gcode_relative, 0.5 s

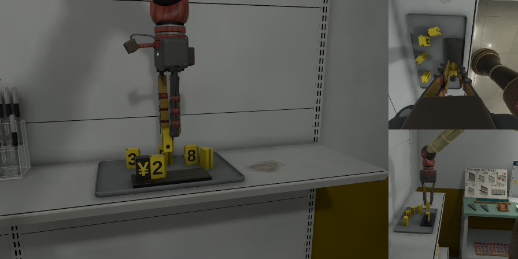R 652 -265 126, 0 0 -100, -99 -17 0, 20. Base. Camera 3 -209 255, 97 -15 -21, -16 -99 -1

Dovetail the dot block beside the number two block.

G91 G1 X-1.2 Y-1.5 Z0.0 A-0.2 B0.1 C-2.7 S16.7
